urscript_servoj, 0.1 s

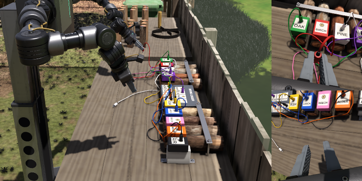R joints 70 78 -69 115 -62 5 -69, 477 -401 1146, 33 41 -85, 33 -89 -30, 27. L joints 79 74 -114 125 -15 -51 -75, 502 411 1057, 72 4 -69, -1 -100 -7, 13. Torso joints 918. Base. Camera 538 -1652 1701, -3 91 -42, 100 4 0
servoj([1.2252, 1.3672, -1.2088, 2.0112, -1.0804, 0.0920, -1.2065]) # right
rq_move(194) # right
servoj([1.3703, 1.2844, -1.9950, 2.1859, -0.2606, -0.8835, -1.3100]) # left
rq_move(226) # left
set_torso([0.918])
set_base([0.000, 0.000, 0.0000])

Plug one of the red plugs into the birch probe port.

servoj([1.2251, 1.3671, -1.2089, 2.0090, -1.0803, 0.0927, -1.2081]) # right
servoj([1.1771, 1.2549, -1.9078, 2.0889, 0.1123, -0.8256, -1.5533]) # left
rq_move(255) # left
